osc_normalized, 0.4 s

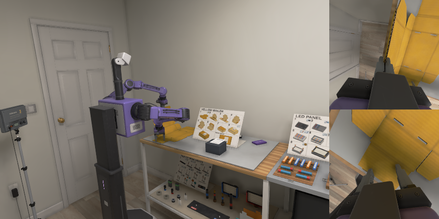R 429 -2 27, 22 22 -95, 71 -71 0, 64. L 645 153 250, 18 29 -94, -1 -96 -29, 7. Base. Camera -809 -1256 655, 71 67 -20, 68 -73 -6

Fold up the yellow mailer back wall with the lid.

[0.000, 0.000, 0.000, 0.000, 0.000, 0.000, -0.36, 0.000, -0.036, -0.024, 0.244, -0.005, 0.000, 1.00, 0.000, 0.000, 0.000]
